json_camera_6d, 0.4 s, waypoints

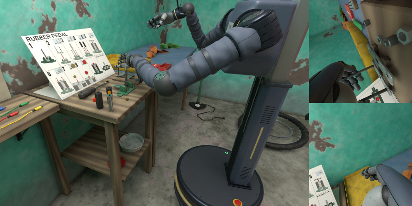R -10 -474 1085, -76 65 -5, -48 -49 73, 96, tips 15 -12 123, 21 106 124, 4 106 125, -13 107 122, -28 104 102. L -213 -224 1060, -88 7 46, -39 43 -81, 31, tips 15 -22 124, 21 -76 125, 4 -60 124, -12 -66 121, -27 -67 109. Base. Camera 1190, 3 -88 -48
{"right": {"position": [-0.010, -0.474, 1.085], "rotation": [-0.449, -0.576, -0.683, -0.477, -0.492, 0.728], "gripper": 0.096, "thumb": [0.015, -0.012, 0.123], "index": [0.021, 0.106, 0.124], "middle": [0.004, 0.106, 0.125], "ring": [-0.013, 0.107, 0.122], "little": [-0.028, 0.104, 0.102]}, "left": {"position": [-0.213, -0.224, 1.060], "rotation": [0.253, 0.900, 0.355, -0.391, 0.430, -0.814], "gripper": 0.031, "thumb": [0.015, -0.022, 0.124], "index": [0.021, -0.076, 0.125], "middle": [0.004, -0.060, 0.124], "ring": [-0.012, -0.066, 0.121], "little": [-0.027, -0.067, 0.109]}, "base": [0.000, 0.000, 0.000]}

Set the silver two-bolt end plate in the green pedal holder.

{"right": {"position": [-0.010, -0.474, 1.085], "rotation": [-0.449, -0.576, -0.683, -0.477, -0.492, 0.728], "gripper": 0.096, "thumb": [0.015, -0.012, 0.123], "index": [0.021, 0.106, 0.124], "middle": [0.004, 0.106, 0.125], "ring": [-0.013, 0.107, 0.122], "little": [-0.028, 0.104, 0.102]}, "left": {"position": [-0.212, -0.234, 1.055], "rotation": [0.253, 0.900, 0.354, -0.391, 0.430, -0.814], "gripper": 0.014, "thumb": [0.017, -0.036, 0.121], "index": [0.021, -0.066, 0.124], "middle": [0.004, -0.056, 0.123], "ring": [-0.012, -0.066, 0.121], "little": [-0.027, -0.066, 0.109]}, "base": [0.000, 0.000, 0.000]}
